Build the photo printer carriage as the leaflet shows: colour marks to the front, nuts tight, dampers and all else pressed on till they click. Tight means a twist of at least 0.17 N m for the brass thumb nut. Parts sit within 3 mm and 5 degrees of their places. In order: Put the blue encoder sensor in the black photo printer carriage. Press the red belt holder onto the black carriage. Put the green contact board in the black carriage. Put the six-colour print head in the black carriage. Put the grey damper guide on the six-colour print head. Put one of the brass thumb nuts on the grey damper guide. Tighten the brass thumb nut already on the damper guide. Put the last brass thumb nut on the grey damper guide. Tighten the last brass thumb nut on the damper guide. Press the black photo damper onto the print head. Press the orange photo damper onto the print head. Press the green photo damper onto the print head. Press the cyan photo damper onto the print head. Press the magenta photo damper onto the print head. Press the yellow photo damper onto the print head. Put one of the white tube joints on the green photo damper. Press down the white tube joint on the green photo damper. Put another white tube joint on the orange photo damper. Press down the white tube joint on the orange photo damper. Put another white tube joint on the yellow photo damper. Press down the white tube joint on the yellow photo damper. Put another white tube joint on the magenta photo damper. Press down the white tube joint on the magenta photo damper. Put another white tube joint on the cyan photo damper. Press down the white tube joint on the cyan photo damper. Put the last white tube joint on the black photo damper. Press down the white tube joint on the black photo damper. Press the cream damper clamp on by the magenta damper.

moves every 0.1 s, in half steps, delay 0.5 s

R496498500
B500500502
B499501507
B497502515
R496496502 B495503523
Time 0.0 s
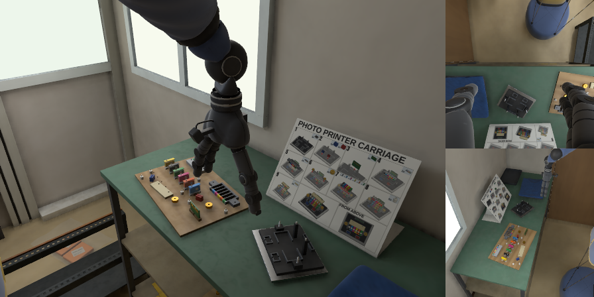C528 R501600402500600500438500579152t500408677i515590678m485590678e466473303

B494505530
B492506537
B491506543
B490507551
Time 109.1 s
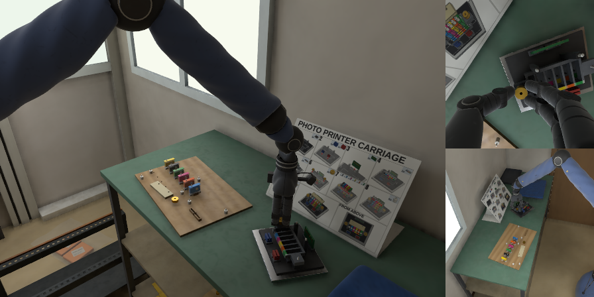C528 R543664453499600501479500402016t500480677i515518678m485519678e457507412

R498498498498570498500e525530471
R498498498500594500500
R498498498500602500500
R498498498498604500500
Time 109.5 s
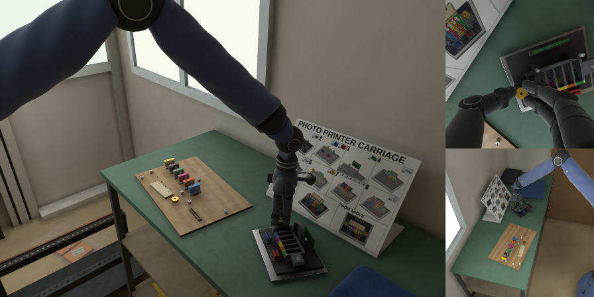C528 R543664453499600501477500403011t500483676i515514676m485518678e457507412

R496498500498602500500
R496496500500602498500
R496496500500604498500
R498496502498604500500
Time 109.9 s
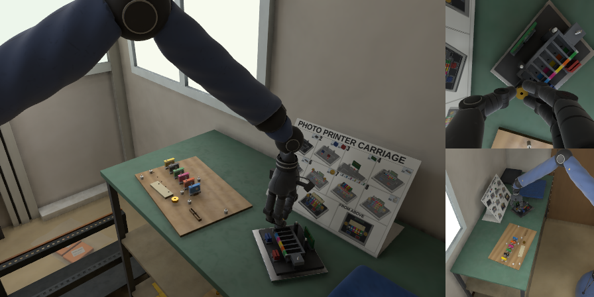C528 R543664452499600501428500431011t500483676i515514676m485518678e460510404

R498496502498602500500
R496496504500602498500
R498496504500604498500
R498496504500604500500
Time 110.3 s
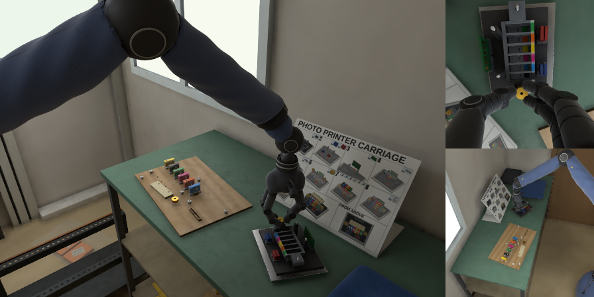C528 R543664452500600500400500503011t500483676i515514677m485518678e465516393

R498494504500604498500
R498494506500602498500
R498494506500602500500
R498494506500602500500e518558493
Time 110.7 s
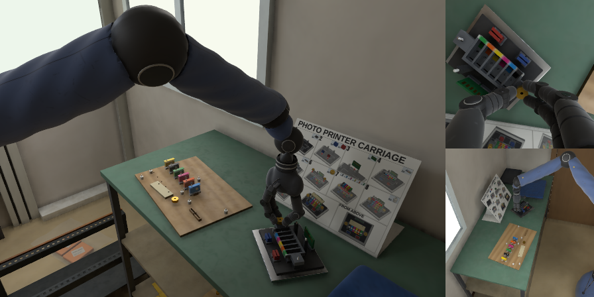C528 R543664451500600500431500572010t500483676i515514677m485518678e469524383

R500494506498604498500
R500494506500604498500
R500494506500604498500
R500494504500604498500
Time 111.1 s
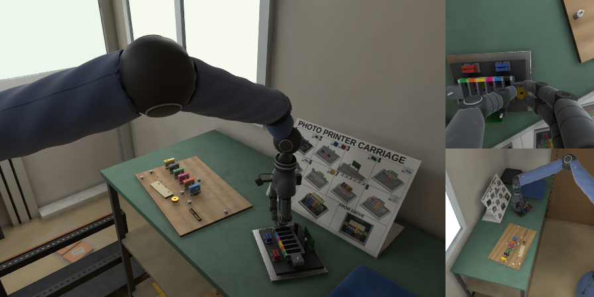C528 R542665451499600500502500600010t500483676i515514677m485517678e473533375

R500494506500602498500
R500492504500598498500
R500492504500566498500
hold
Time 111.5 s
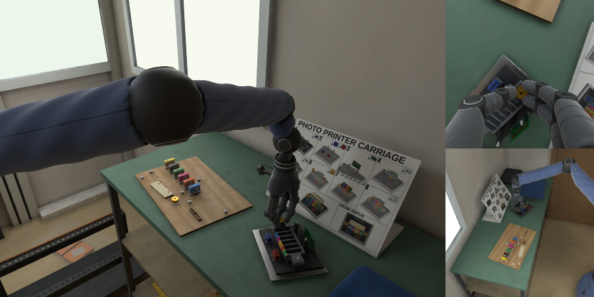C528 R542665451499600500572500569010t500483676i515514677m485517678e476543370

hold
R500492502500500500500
hold
Rt500518492i500490495m500486494
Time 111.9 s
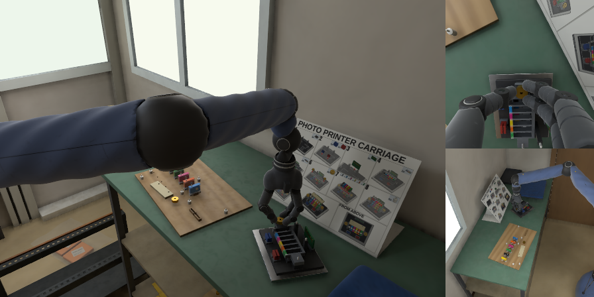C528 R542665452499600500600501503010t500483676i515514677m485517678e477552367

Rt500508497i500496498m500494498
Rt500499500i500501500m500501500
Rt500498500i500502500m500502500
R500494500t500497500i500503500m500503500
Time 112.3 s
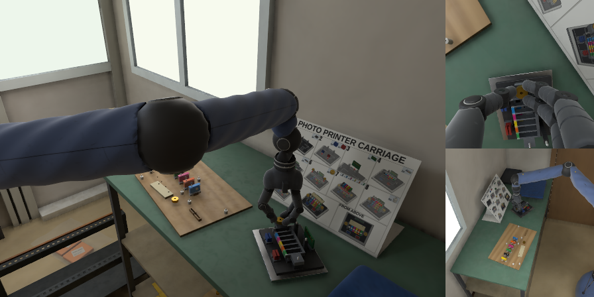C528 R542665452499600500600501497010t500483676i515514677m485517678e478554367

Rt500497499i500504500m500504499
Rt500495500i500506501m500504500
Rt500496500i500506501
hold
Rm500501500
R496496502500498498500m500501500
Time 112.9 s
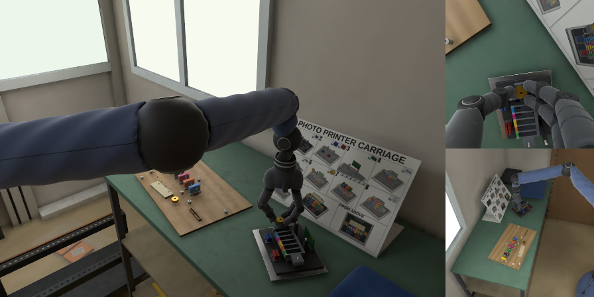C528 R542664452499600500600501498016t500479677i515516677m485519678e478553367

R496490500500484498500e499484520
R498484500500464500500e495460530
R498482500500436502500
R496484498500412500500
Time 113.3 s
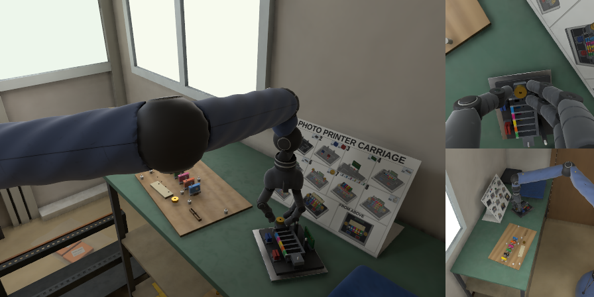C528 R542664452499600500600501498026t500475677i515523678m485523678e478553367

R498488496500400500500
R500494496500398502500
R498498498500398502500
R498498500500398500500
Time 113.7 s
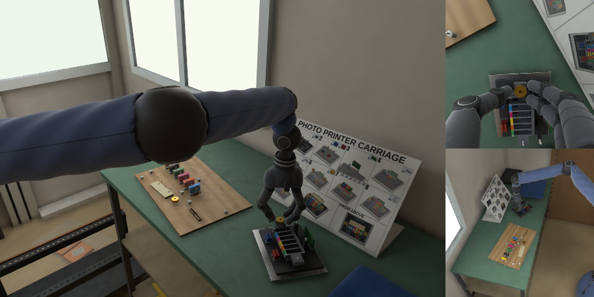C528 R542663452500600500599500511027t500475677i515523678m485524678e477548369

R500496500502396500500
R500496500502396500500
R498498498500398500500
R498498500500396500500
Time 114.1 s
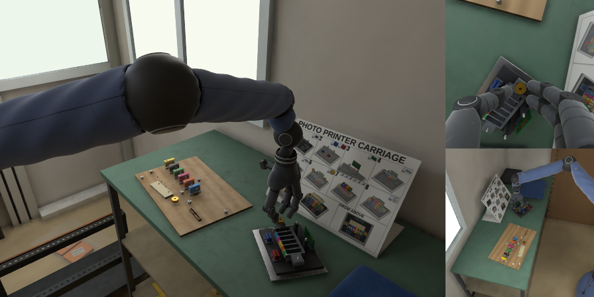C528 R542661451499600500567501574027t500475677i515523678m485524678e474538373

R500498502500398502500
R500496502500398502500
R500496502502398500500
R498496500502396500500
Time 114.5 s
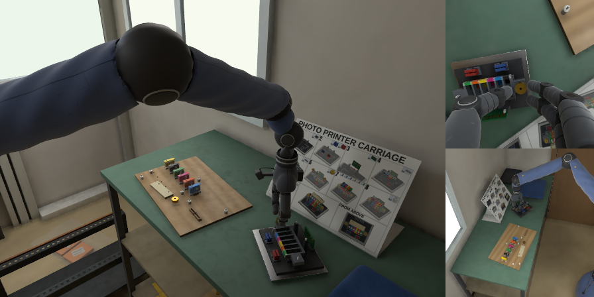C528 R543661451499600500495500600027t500475677i515523678m485524678e471528378

R498496500502398500500
R498498502502398500500
R498498502502398500500
R496496500502398500500
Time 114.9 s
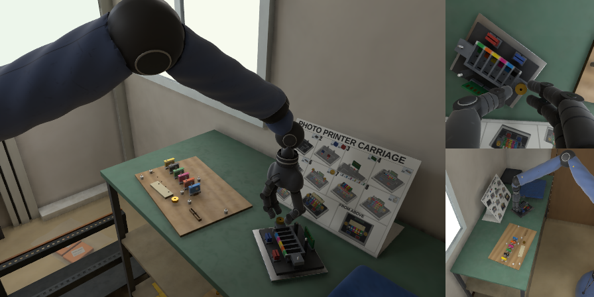C528 R543661452499600499426500567027t500475677i515523678m485524678e467519388

R496500500502398500500
R496508500502398500500
R496514500500396500500
R496514500500400500500
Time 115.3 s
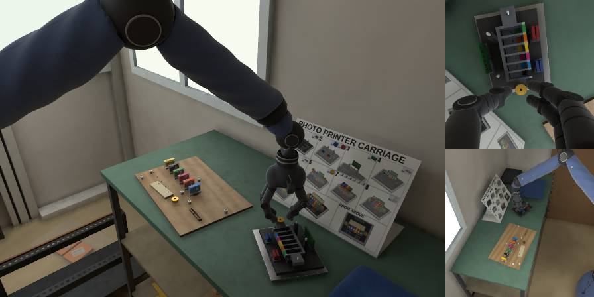C528 R543661452499600500400499494027t500475677i515523678m485524678e462511397

R496508500502428500500
R498500498502472500500
hold
hold
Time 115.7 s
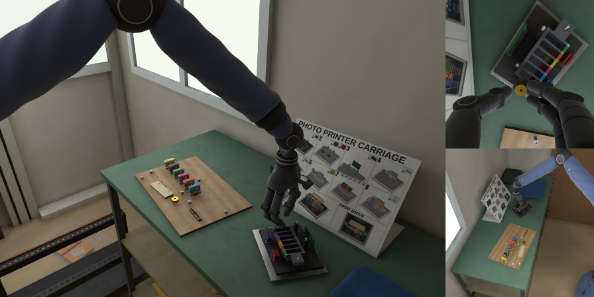C528 R543662453500600500434500425027t500475677i515523678m485524678e458507409

R498496498500500500500t500502500i500499500m500498500
R498496500t500510500i500491500m500490500
Rt500504499i500498500m500497500
Rt500510496i500492497m500492497
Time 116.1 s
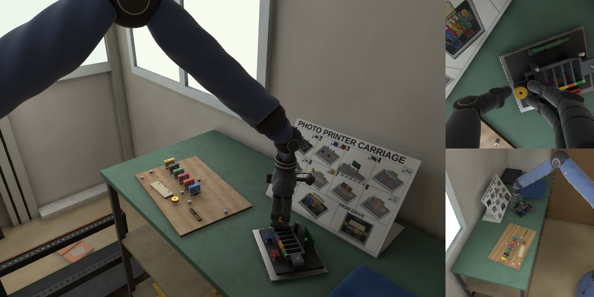C528 R543664453500600500479500402027t500475677i515523678m485524678e455506418

Rt500516492i500488495m500489495
Rt500520491i500486494m500486494
Ri500488496
R498496498500516500500t500519492i500488496m500486495
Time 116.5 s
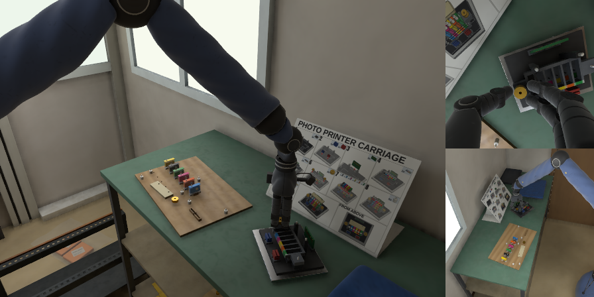C528 R543664453500600500479500402021t500478677i515521678m485521678e455506417

R500496498500538500500
R502496498500564500500m500487495
R502496498500588498500
R500496498500600498500
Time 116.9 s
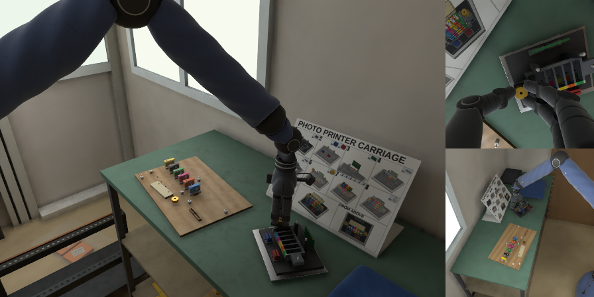C528 R543665453500600500479500402012t500482675i515516676m485517677e455507418

R500494498500604498500
R500494498498604500500
R498494498498602500500
R498494498500604498500e529544457
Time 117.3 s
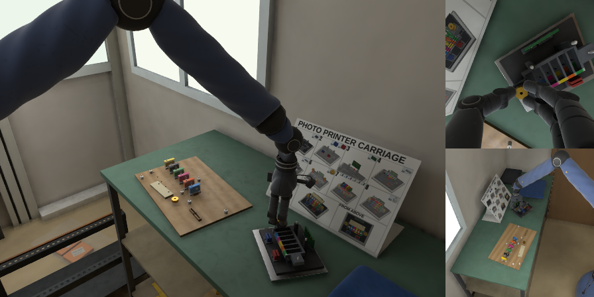C528 R543665453499600500454499411011t500482675i515515676m485516677e457508413

R498494498500602498500
R498494498500602498500
R498494500498604498500
R496494502498604500500
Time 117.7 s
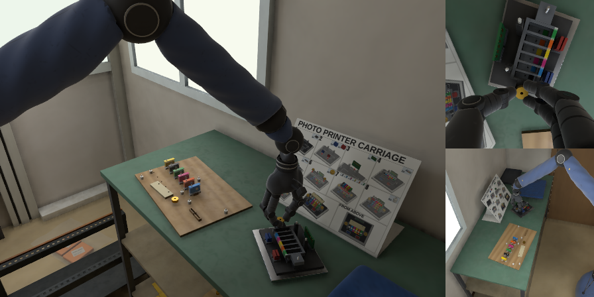C528 R544665452499600500405499469011t500483675i515516677m485517677e462511402

R496494502500602500500
R496492502500602498500
R496492502498602498500
R498492504498602498500
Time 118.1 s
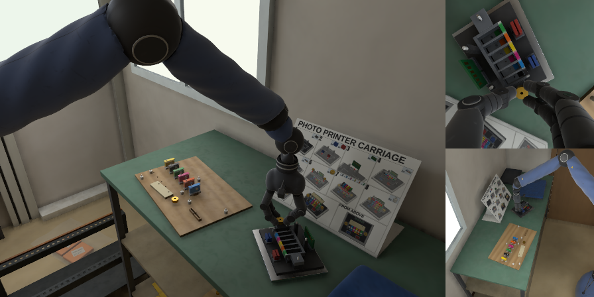C528 R543665452500600500411499546011t500483675i515516677m485517677e466518390

R498492506500602498500
R498492506500604498500
R498492504500604500500
R498492506500604500500
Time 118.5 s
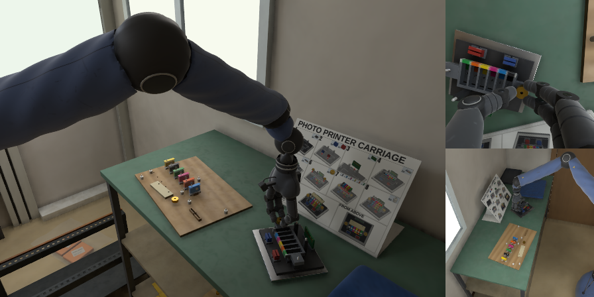C528 R543665451499600500470500595011t500483675i515516677m485517677e471527380

R498492506500604498500
R498492506500602498500
R500490506500600498500
R500490506500570498500
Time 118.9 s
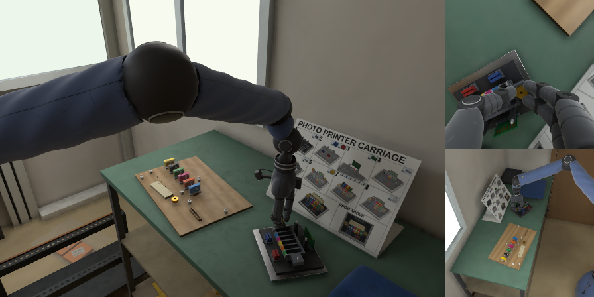C528 R542665451500600500546500589011t500483675i515516677m485516677e474537374

R500492504500530498500
Ri500487495
hold
Rt500516493i500488495m500488495
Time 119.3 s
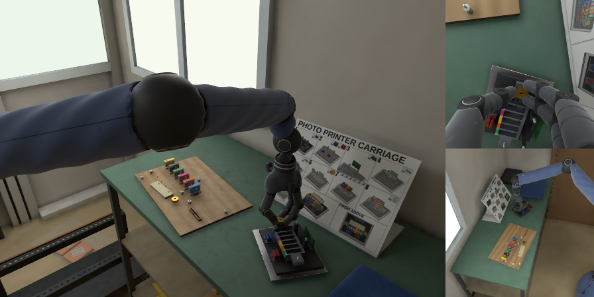C528 R542665451499600500595501530011t500482675i515516677m485516677e476547369

Rt500507497i500495498m500495498
Rt500499500i500501500m500501500
Rt500498500i500502500m500502500
Rt500498500i500503500m500503500
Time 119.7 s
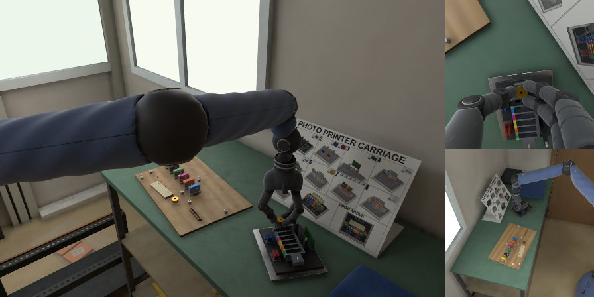C528 R542665452499600500600501498011t500483675i515516677m485516677e477550368

R498494502500500500500t500498500i500504500m500504500
Rm500503500
hold
Rt500498500i500502500m500502500
R496492500500484500500t500497501i500503501m500502501
R496484500500462500500m500502501
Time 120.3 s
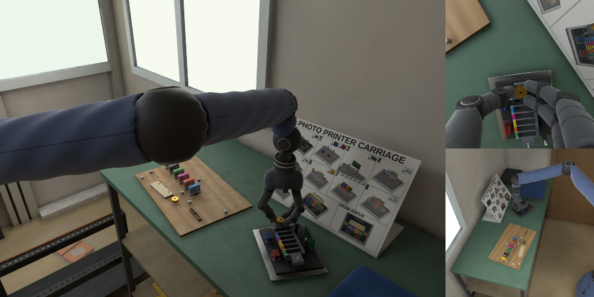C528 R542665452500600500600500498016t500479676i515518677m485518677e477550368

R498482500500436500500
R498482498500414500500t500499500m500501500e495472526
R498488498500402500500i500501500
R500494498500398500500
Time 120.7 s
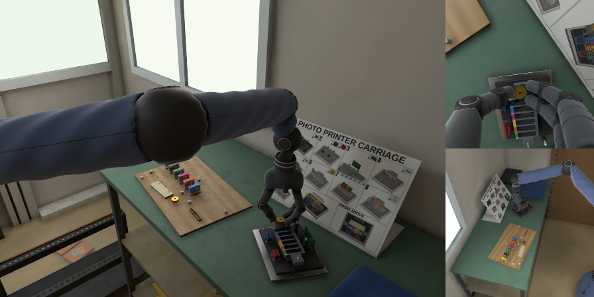C528 R542665452499600500600501498021t500478676i515521677m485522677e477550369

R498496498500396502500
R498498500500396502500
R498498500500398500500
R500496500500396500500
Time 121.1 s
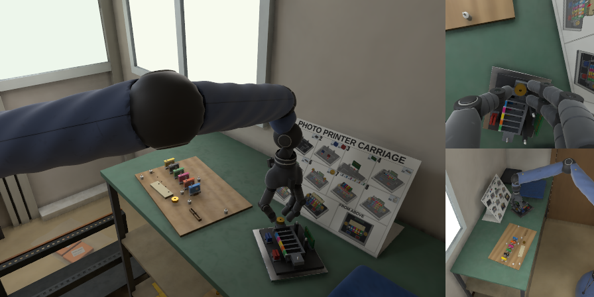C528 R542662452499600500591501542026t500475677i515523678m485523678e476544370

R500496498500394500500
R500498500502396500500
R500498502502396502500
R500496500500396502500
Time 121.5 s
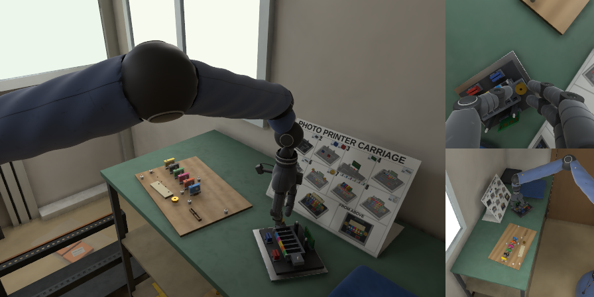C528 R543661451499600500534501594027t500475677i515524678m485524678e473534375

R498496502500396500500
R498496502502398500500
R498496500502396500500
R498498500502396500500
